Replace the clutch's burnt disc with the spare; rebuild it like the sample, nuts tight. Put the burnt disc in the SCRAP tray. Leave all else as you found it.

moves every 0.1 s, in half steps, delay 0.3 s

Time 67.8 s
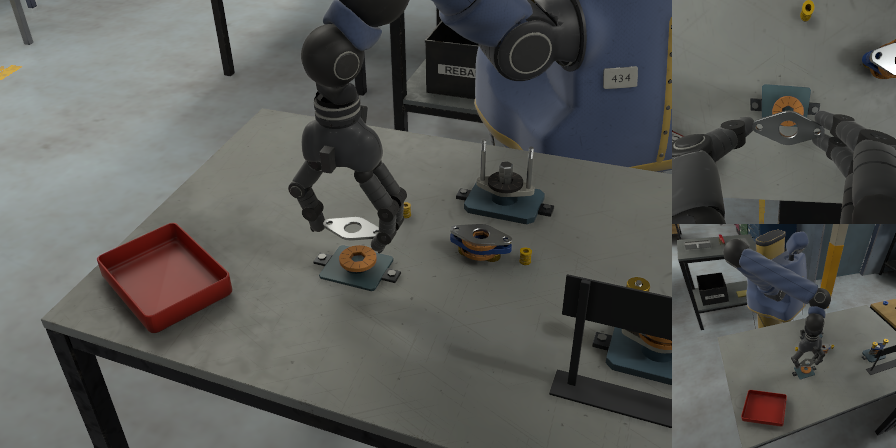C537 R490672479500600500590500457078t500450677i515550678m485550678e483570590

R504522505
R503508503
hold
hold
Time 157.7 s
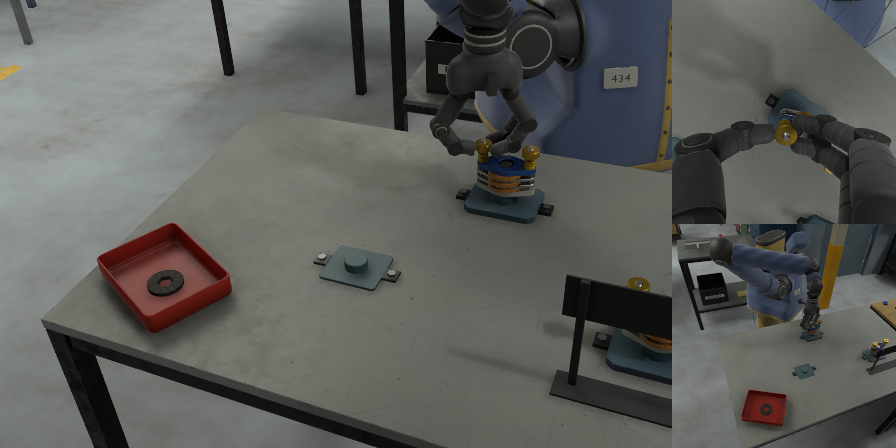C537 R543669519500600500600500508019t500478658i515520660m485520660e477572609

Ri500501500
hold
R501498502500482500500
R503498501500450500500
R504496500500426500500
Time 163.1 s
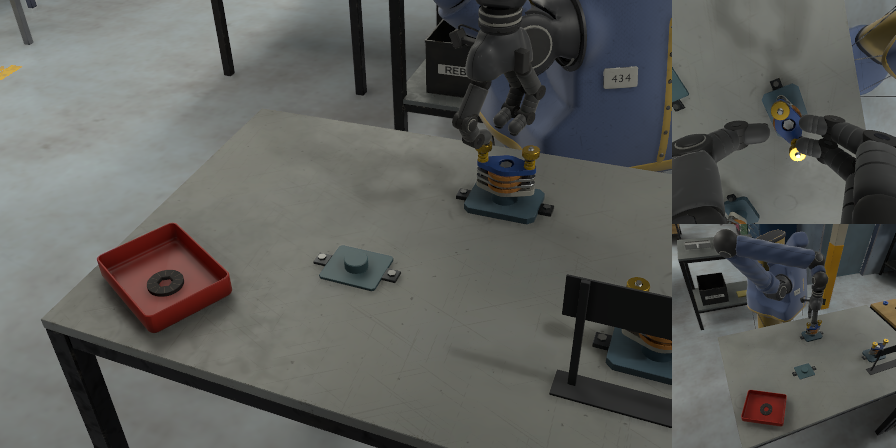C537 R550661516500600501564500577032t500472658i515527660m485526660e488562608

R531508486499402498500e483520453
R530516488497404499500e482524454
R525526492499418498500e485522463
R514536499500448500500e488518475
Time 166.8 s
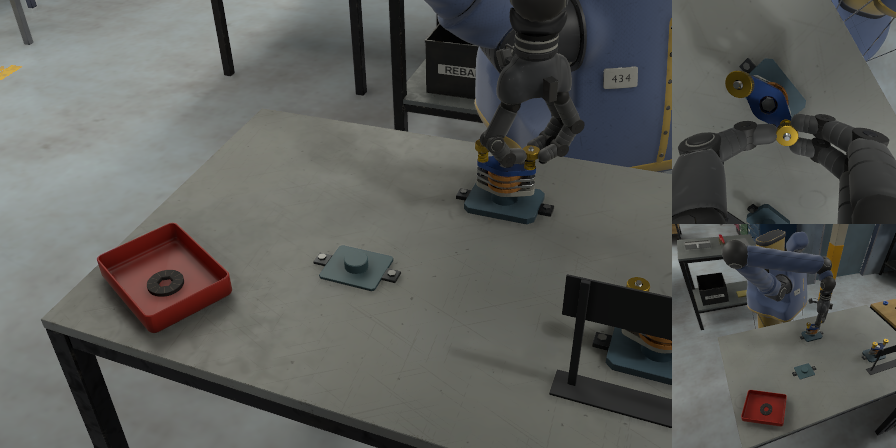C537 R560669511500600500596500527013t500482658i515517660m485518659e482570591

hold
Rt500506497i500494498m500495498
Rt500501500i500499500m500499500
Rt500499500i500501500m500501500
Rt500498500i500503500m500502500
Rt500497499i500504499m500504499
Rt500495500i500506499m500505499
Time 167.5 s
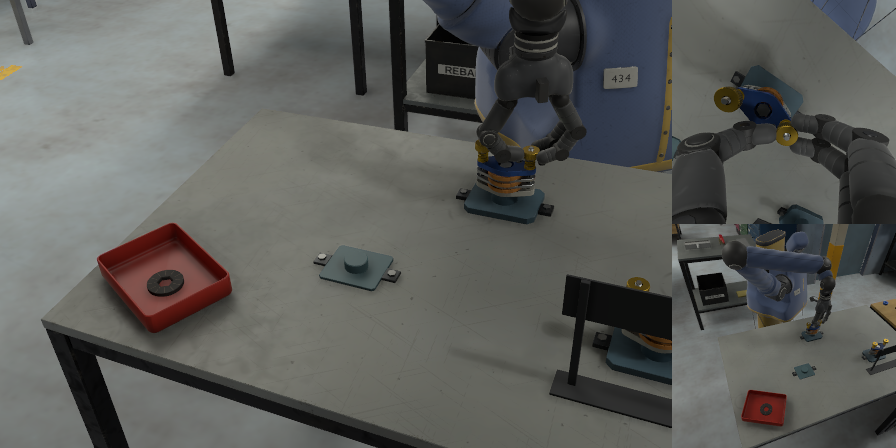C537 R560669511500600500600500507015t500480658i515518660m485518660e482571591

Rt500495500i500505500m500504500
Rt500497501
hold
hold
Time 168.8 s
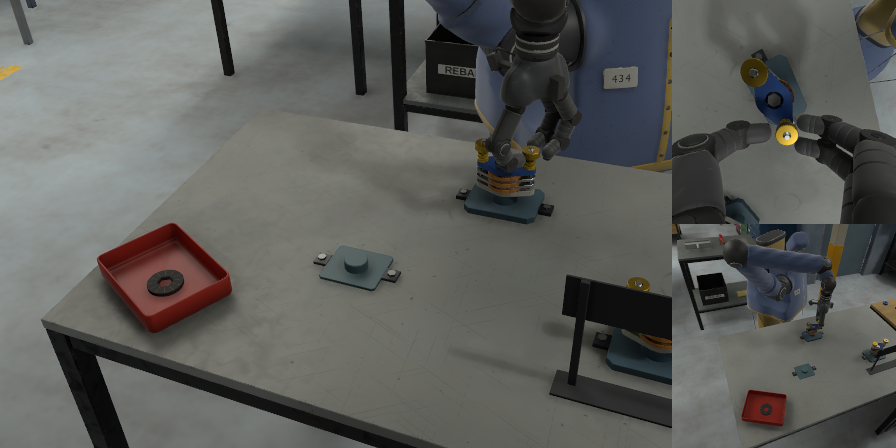C537 R560669510500600500577500563028t500474659i515524660m485524660e483569592

R503498501500464500500
hold
hold
Rt500504499i500497500m500497500
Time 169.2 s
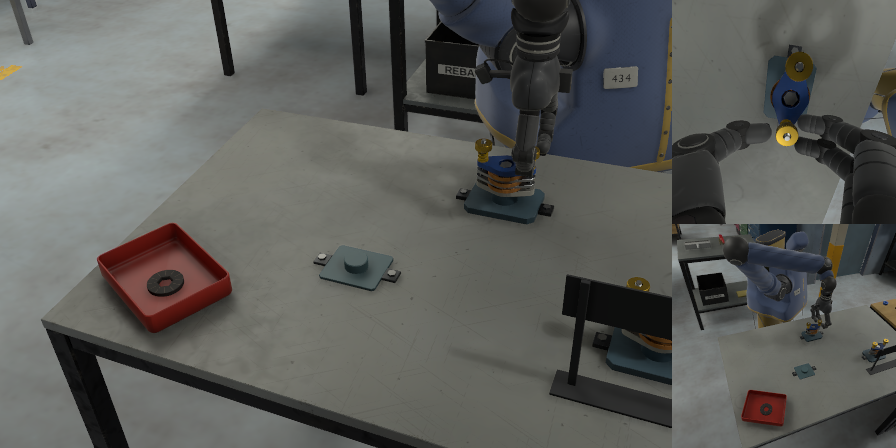C537 R560669510500600500531500595028t500474659i515525660m485524660e485567592

Rt500505499i500490500m500496500
Rt500505500i500495500m500496500
Ri500495500m500496500
Rt500502501i500501500m500496501
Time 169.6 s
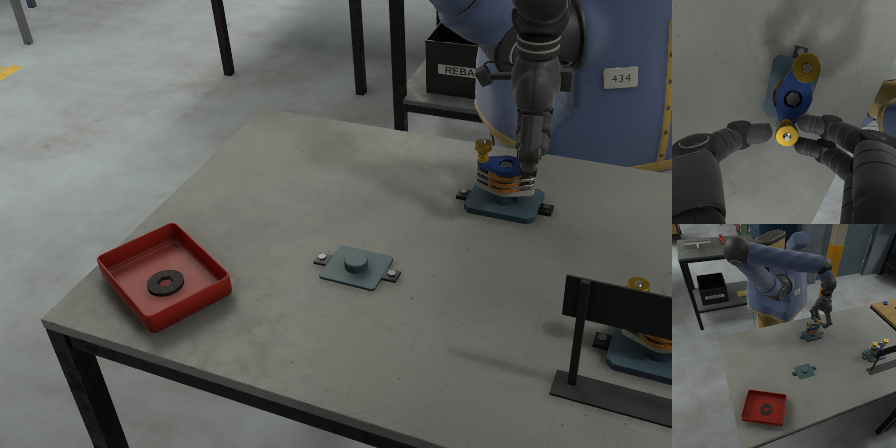C537 R560669510500600500527500596022t500477658i515521660m485522660e485568592

Rt500498500i500499500m500501500
Rt500504497i500494497m500496498
Rt500510494i500489495m500492495
R503496501500502500500t500509495i500491496m500492496
R501496502500530500500t500509495i500491495m500492496
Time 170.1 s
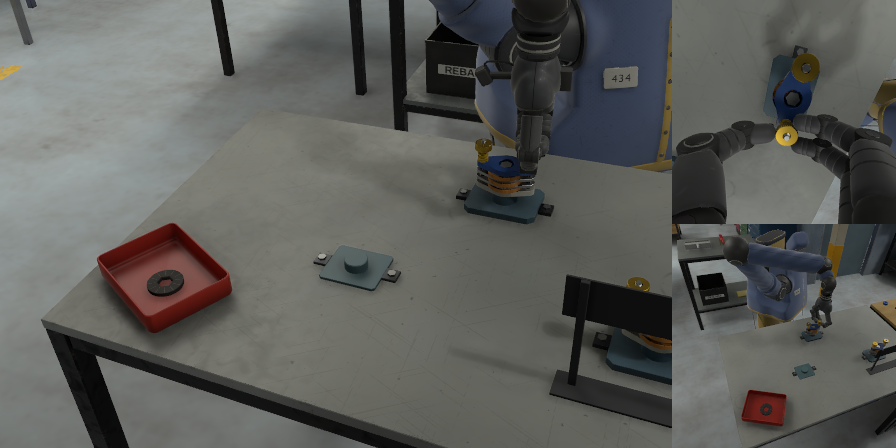C537 R560669510500600500527500596018t500479658i515519660m485520660e485568592

R501496502500562500500t500509495i500490495m500491496
R501496502500580500500t500511494i500489495m500490495
R499494503500584500500t500512493i500489494m500489494
R501494504500584500500t500513492i500488494m500488494
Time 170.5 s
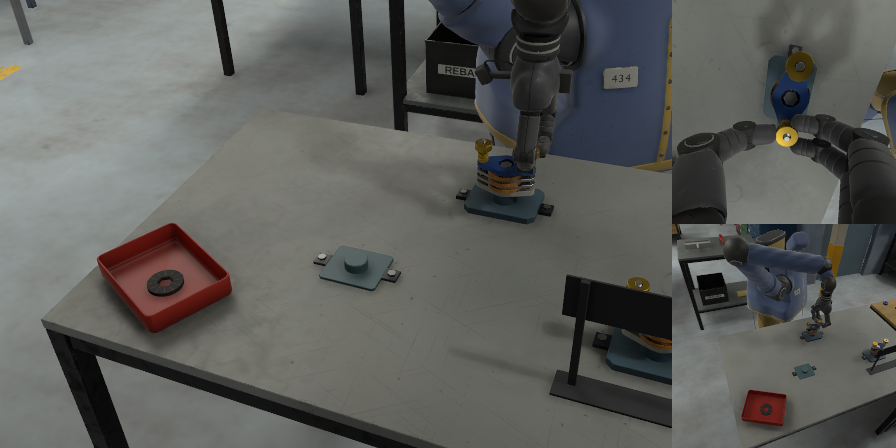C537 R560670510500600500547500588014t500481657i515517659m485518659e484568592

R501496504500584500500t500512493
R501494504500584500500m500489495
R501494504501580502500e488514492
R501494504501554502500
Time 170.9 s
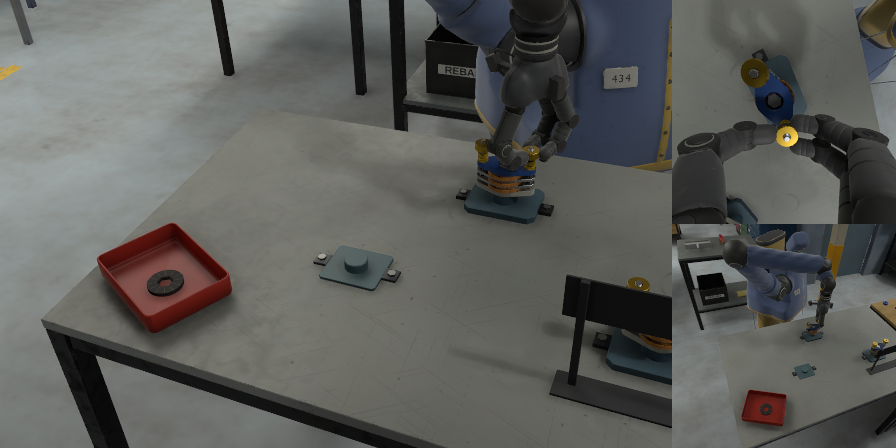C537 R560670511500600500589500545013t500482657i515517659m485518659e482570591

hold
R503494501500504500500t500511494i500490495m500490495
hold
Rt500509495i500492496m500492496
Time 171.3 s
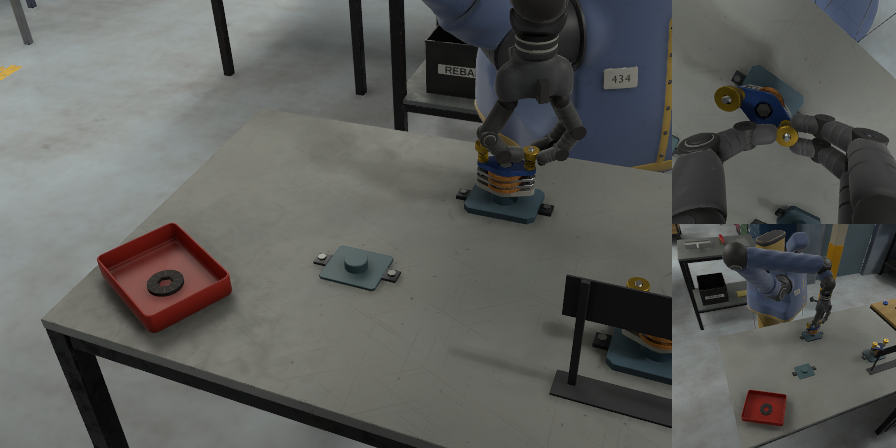C537 R560670511500600500600500508013t500482657i515517659m485518659e482572590

Rt500503498i500497498m500497498
Rt500499500i500501500m500501500
R501492502t500498500i500502500m500502500
R501490502t500497500i500503500m500503500
R501476502t500496500i500503500m500503500
R501456502t500489501i500512499m500511500
R501434502t500485504i500522506m500518508
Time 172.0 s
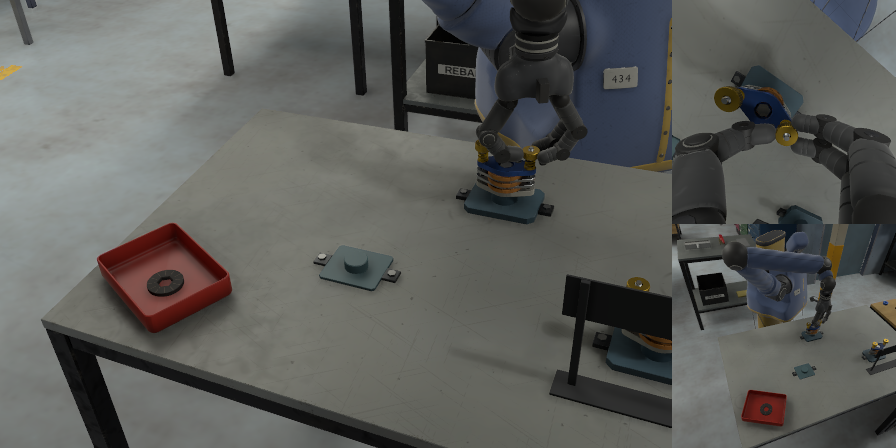C537 R560669511500600500600500508017t500479658i515519660m485520659e482571590

R503422501t500483513i500524517m500524518e535458540
R503410503t500480517i500516515m500519516e555440558
R501404504i500506508e558442554
R501408502t500492506i500504504m500504503
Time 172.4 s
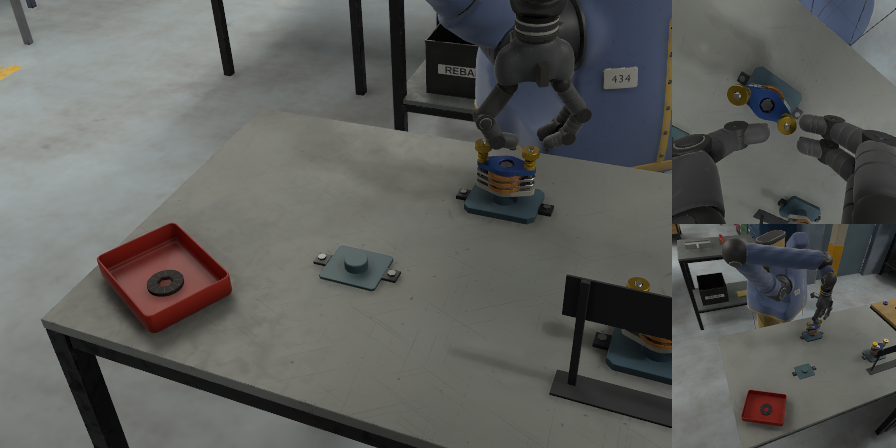C537 R560661511500600500600500508039t500469659i515531661m485530662e484568594

R500424500
R500454500
Rt500500499
R501496504
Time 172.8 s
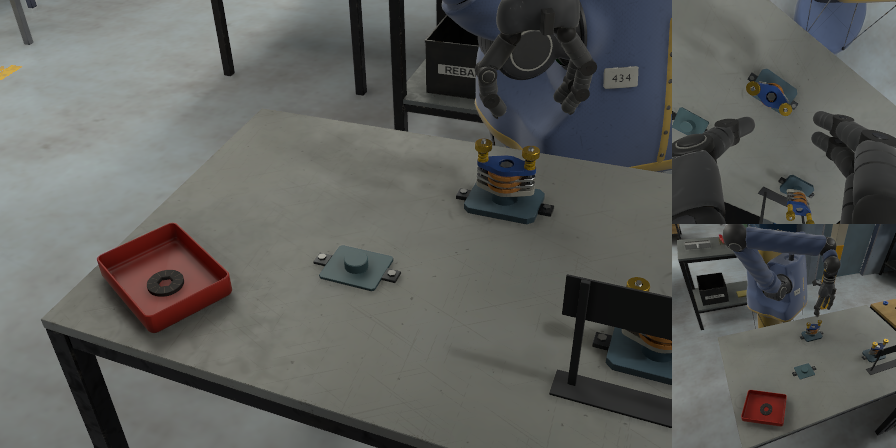C537 R560642511500600500600500508077t500449677i515548677m485550678e495556605

hold
hold
hold
R503514501500466500500t500507495i500494496m500494496
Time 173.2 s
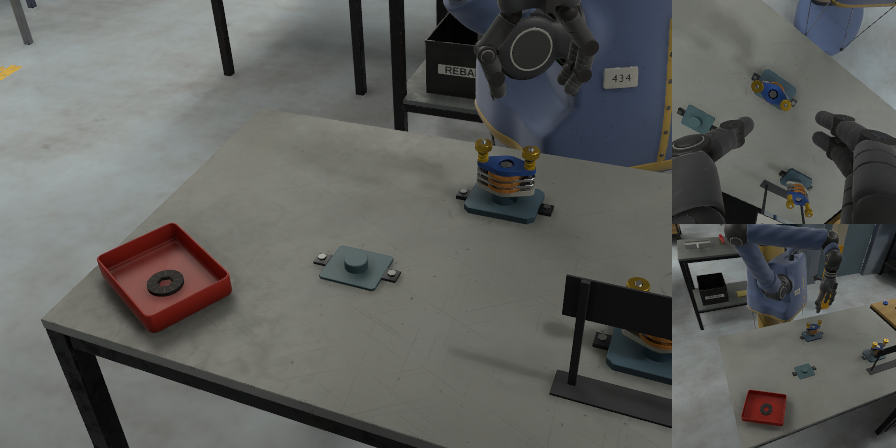C537 R560636511500600500600500508080t500448676i515551678m485551678e499554607

R504532500500428500500t500511489i500488488m500488488
R504540500500408500500t500513485i500487485m500488486
R505538502497402499500t500512488i500488487m500488487
R505538502497398499500t500508493i500489493m500489493
R503536503497396499500i500491497m500491496
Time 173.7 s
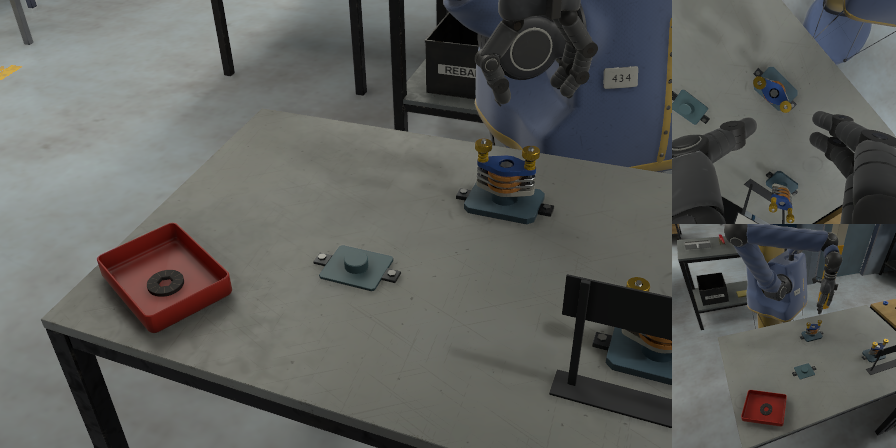C537 R560640511500600501595500532065t500455671i515543673m485543673e499554606

R503536503500396500500t500502499i500497499m500498499
R505536502500396500500t500502499i500498499m500497499e487512488
R504538500497396499500t500495504i500497499e448546456
R503538501497404499500t500504499i500493498m500492498e436556448
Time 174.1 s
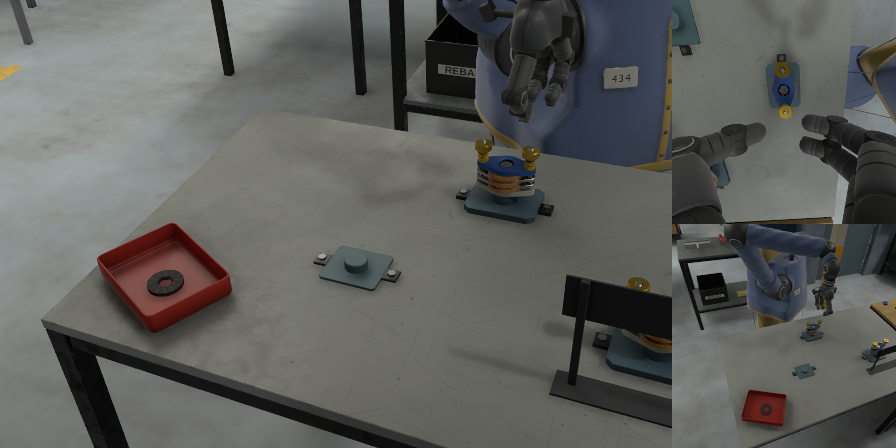C537 R560649511500600500539500592037t500468659i515528661m485528661e498554606

R500538500499414498500i500498499m500498499e460536464
R505536502500428500500t500510496i500496499m500496499e486516480
R508532503498458501500t500502500i500503501m500503501
R504530505498484501500
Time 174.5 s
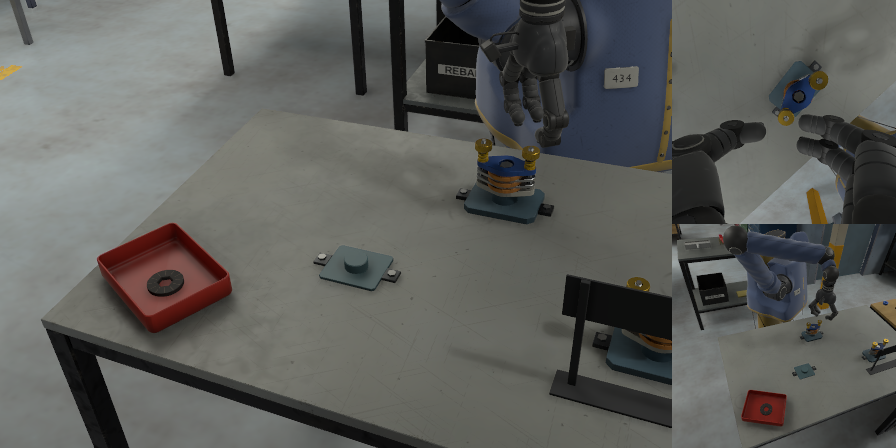C537 R561658510500600500467500594032t500469659i515523659m485524659e490562598

R499530503
R501528502
R503516501
R503504503
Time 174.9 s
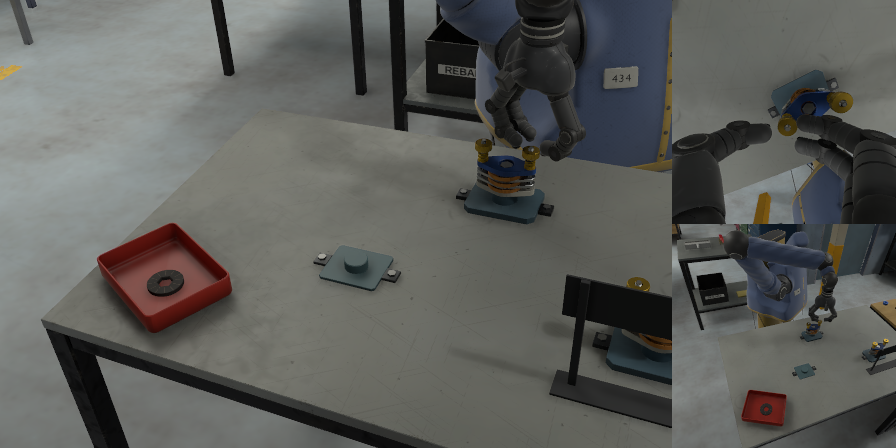C537 R561666510500600500443500582029t500473658i515525660m485526660e488564595

hold
hold
Rt500504500i500496500m500496500
Rt500511500i500489500m500489500
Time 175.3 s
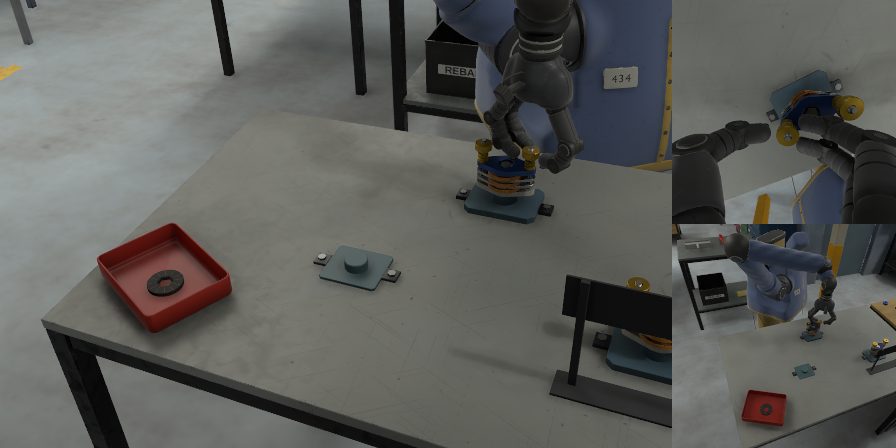C537 R561669510500600500443500582030t500473658i515526660m485526660e487565594

Rt500504499i500497499m500497499
Rt500500501i500498500m500498500
Rt500499499i500497499m500497499
Rt500507496i500491497m500491497
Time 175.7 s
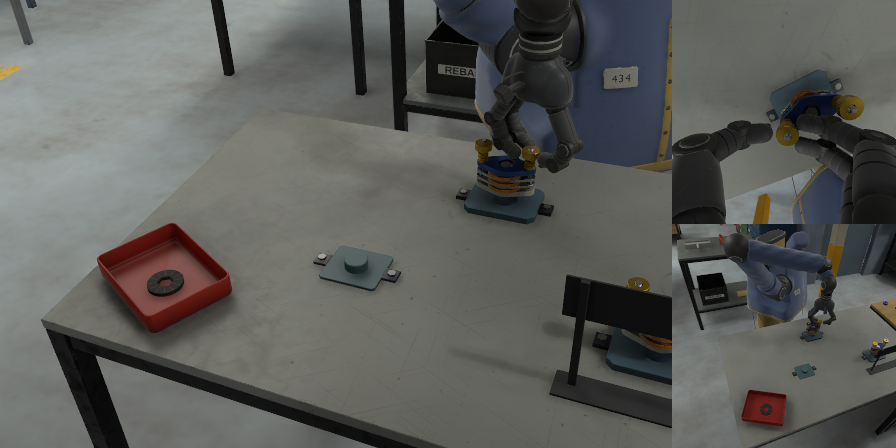C537 R561669510500600500443500582022t500477658i515522660m485522660e487565594

Rt500514492i500486494m500486494
Rt500514492i500486493m500486493
R503496501500506500500t500514492i500486493m500486493
R501494502500538500500t500514493
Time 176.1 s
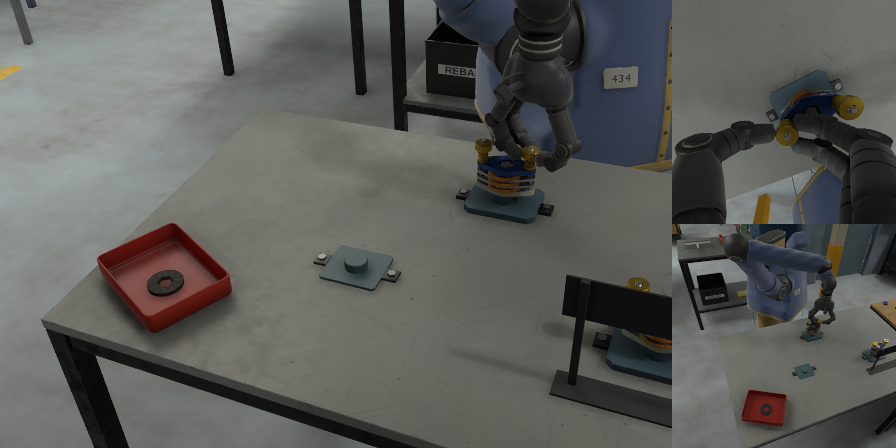C537 R561669510500600500443500582015t500481657i515518660m485518659e487565594

R500494500500574500500
R500496500500594500500i500487494
R501496502500596500500t500513493m500486494
R501494502500596500500t500512493i500491495e487516488
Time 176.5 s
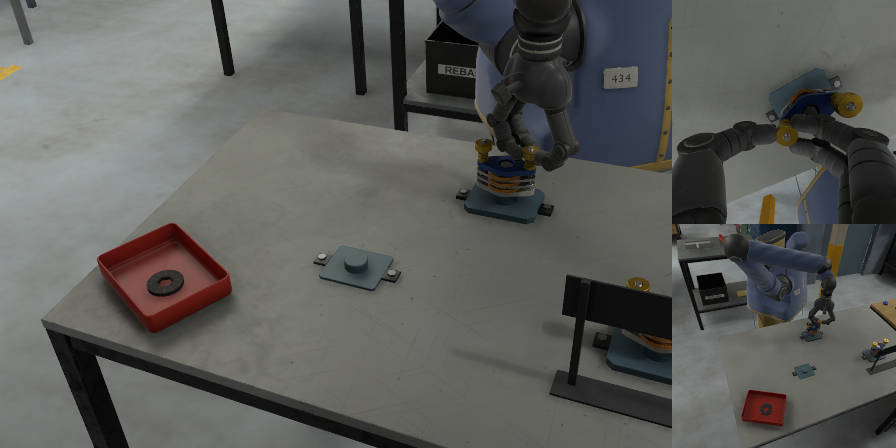C537 R561669510500600500452500588013t500481657i515517659m485517659e487565594

R505494502501596502500t500512494i500494497
R505496502501596502500t500511494i500497498m500485493
R507494502501598502500t500509495i500497497m500486494
R506494500501598502500t500508496i500500499m500487495
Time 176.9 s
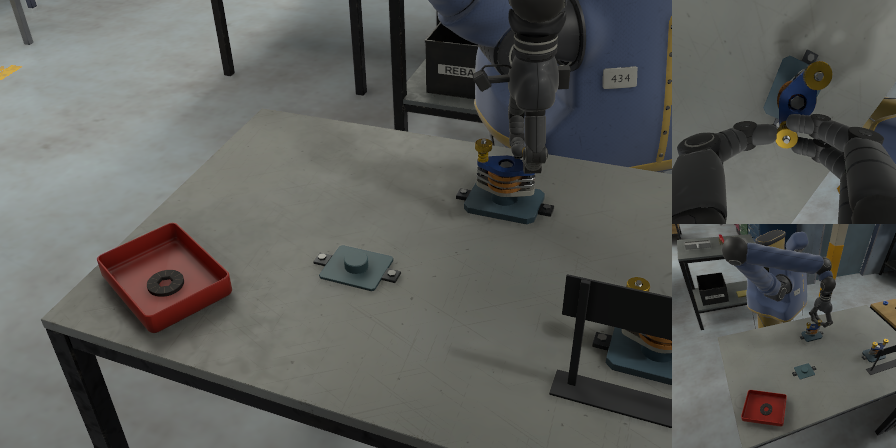C537 R560669510500600500518500598011t500482657i515511658m485520660e484568593

R506494500501598502500t500507497m500487495e491514488
R507494497501598502500t500505498i500505501m500488495
R507494497501592502500t500504498i500507502m500488495
R507494495501560502500t500502499i500509503m500489496
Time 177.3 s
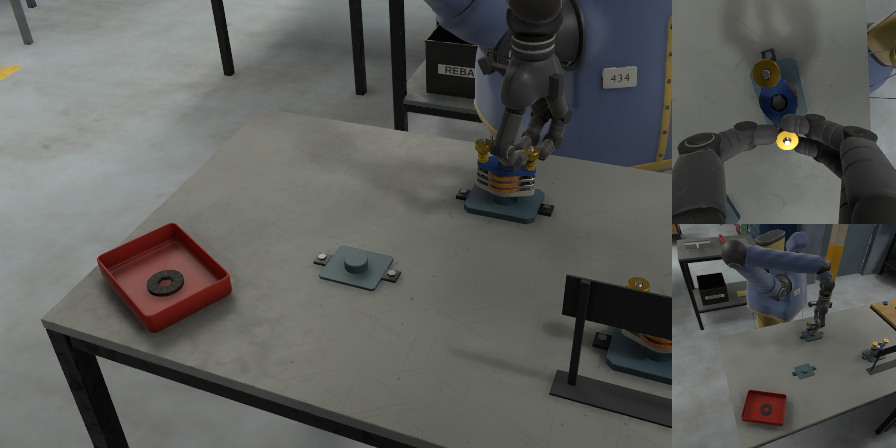C537 R559670511501600500577500564008t500483656i515505656m485522661e482570592

R506494493501524502500m500490496
Rt500501499i500510504
Rm500491496
Rt500501499i500508503m500493497
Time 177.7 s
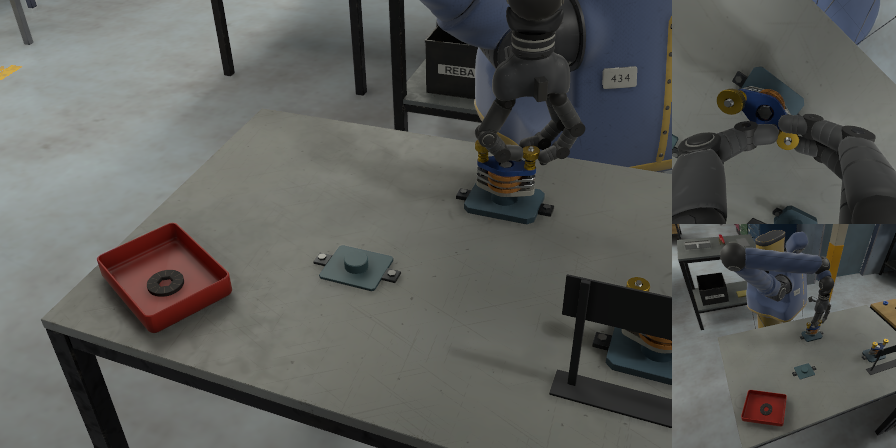C537 R559670512500600499600500509008t500482657i515503655m485523662e480572591

R505494491t500501500i500502501m500497499
R505492491t500499500i500501500m500501500
Rt500498500i500503500m500502500
R505488491t500497500i500505500m500503500
R505472491t500496500i500506500m500504500
R505450491t500489502i500520502m500510499
R505428491t500484504i500532507m500516509e530462527
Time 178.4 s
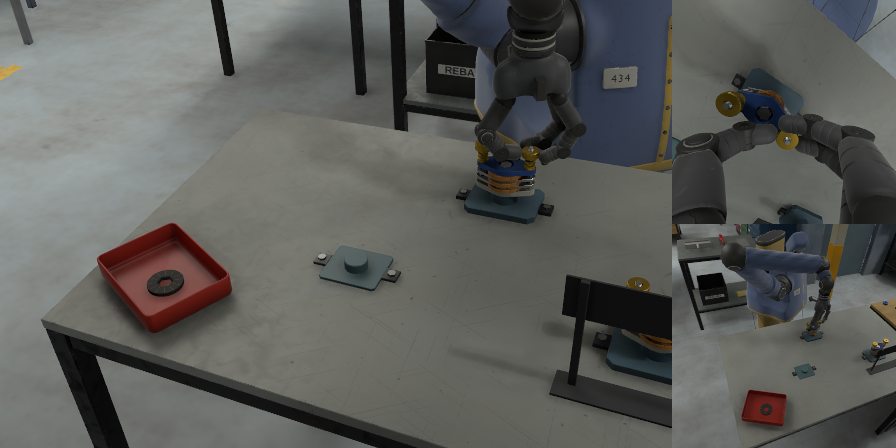C537 R559669512500600499600500508012t500480657i515503655m485525662e481572591

R503414497t500483512i500541521m500522516e551442548
R501404504t500480517i500526518m500518514e557440557
R500398506t500486513i500511510m500509507
R499410503i500503504m500501502
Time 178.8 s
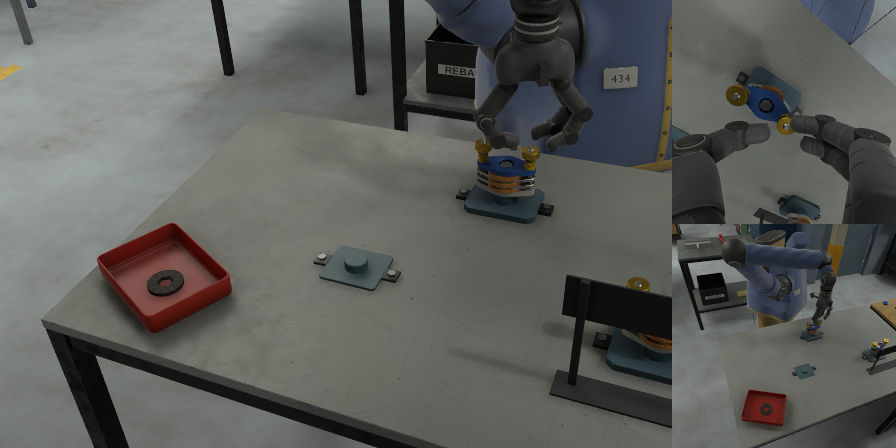C537 R560661511500600499600500508036t500469659i515522658m485535664e484568594

R500426500
R500460500
R503484501t500499500
hold
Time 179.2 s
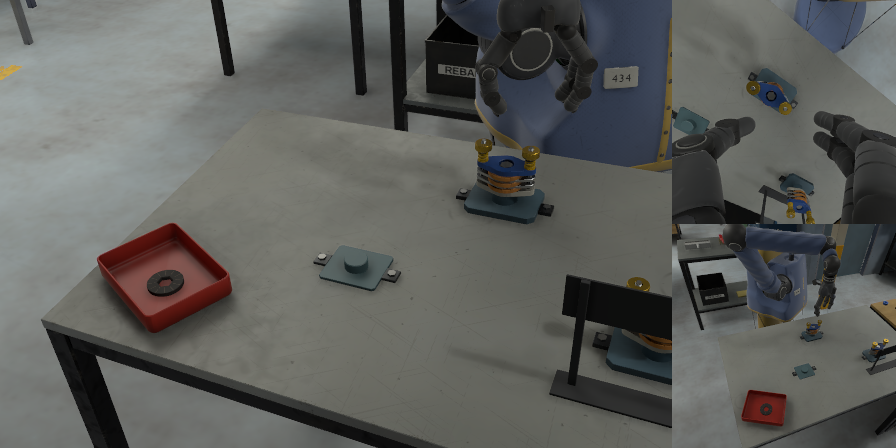C537 R560639511500600499600500507079t500449677i515549677m485552678e497555606

R501498504
hold
hold
hold
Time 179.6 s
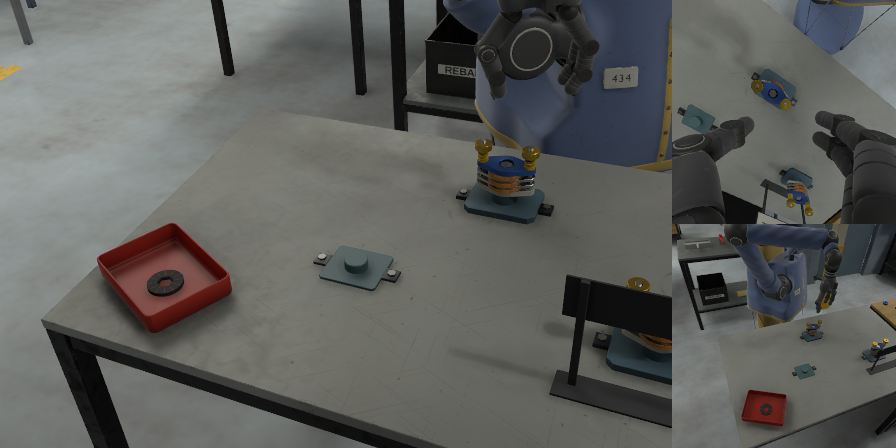C537 R560636511500600500600500508080t500448677i515550678m485551678e499554607

hold
hold
hold
hold
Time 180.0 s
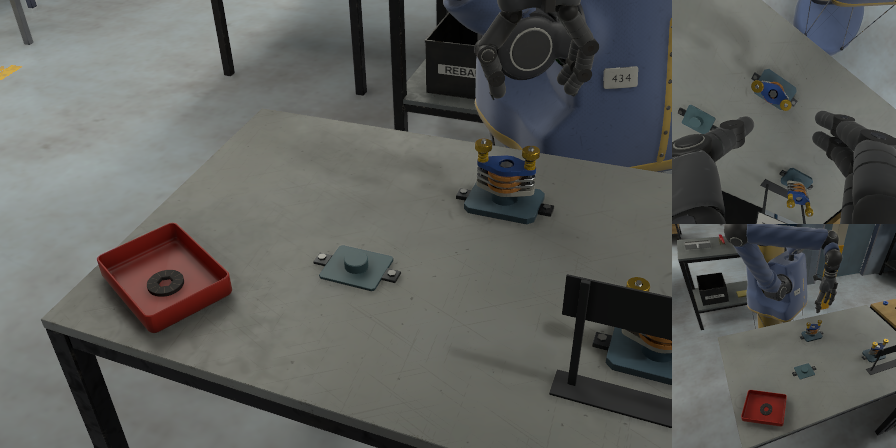C537 R560636511500600500600500508080t500448677i515550678m485551678e499554607

hold
hold
hold
hold
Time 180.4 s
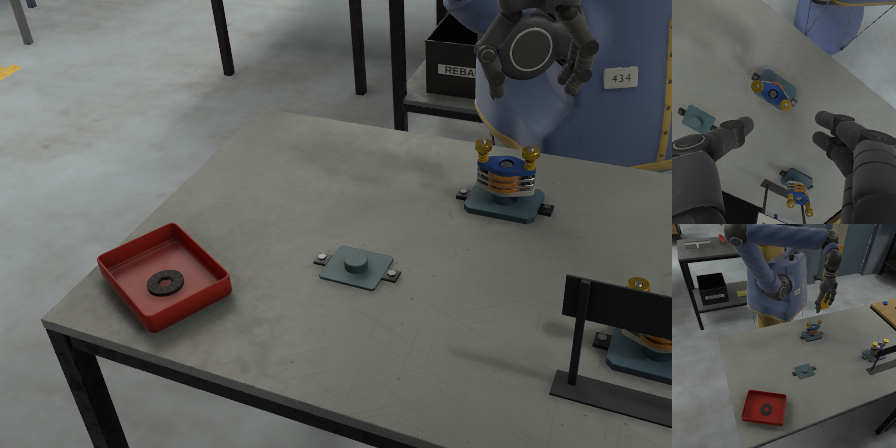C537 R560636511500600500600500508080t500448677i515550678m485551678e499554607

done
